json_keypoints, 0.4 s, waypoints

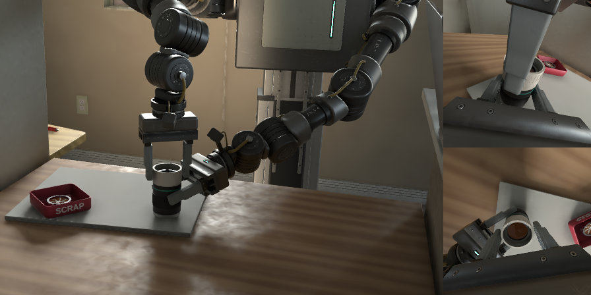R 651 -294 901, 0 0 -100, 36 -93 0, 66. L 652 -296 856, 57 -77 -28, -81 -59 0, 57. Camera 1858 -143 1351, -95 -3 -31, -5 100 4
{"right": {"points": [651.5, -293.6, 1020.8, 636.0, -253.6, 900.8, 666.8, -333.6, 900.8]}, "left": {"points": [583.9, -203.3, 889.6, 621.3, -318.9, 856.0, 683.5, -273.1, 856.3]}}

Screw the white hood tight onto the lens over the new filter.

{"right": {"points": [650.9, -293.3, 1021.6, 609.2, -283.0, 901.6, 692.3, -304.1, 901.6]}, "left": {"points": [584.0, -203.3, 889.3, 624.9, -316.3, 856.1, 679.7, -276.1, 856.2]}}
